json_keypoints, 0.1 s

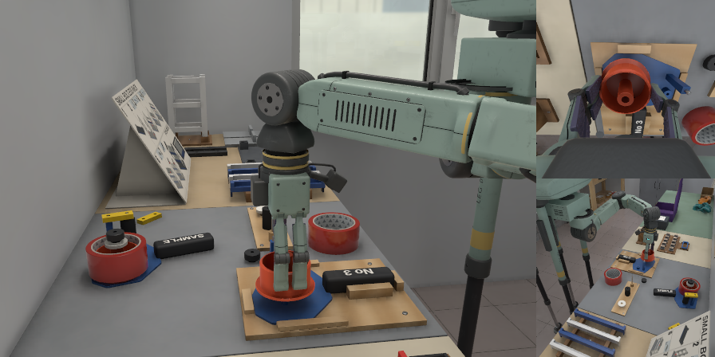R 582 114 77, 0 0 -100, 0 -100 0, 73. Base. Camera 690 731 406, -13 -95 -30, -99 14 -1
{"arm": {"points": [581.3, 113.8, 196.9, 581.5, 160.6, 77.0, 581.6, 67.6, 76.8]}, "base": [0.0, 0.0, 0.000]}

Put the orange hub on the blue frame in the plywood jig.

{"arm": {"points": [581.2, 113.8, 191.9, 581.5, 156.0, 72.0, 581.5, 72.1, 71.8]}, "base": [-0.1, 0.0, 0.000]}
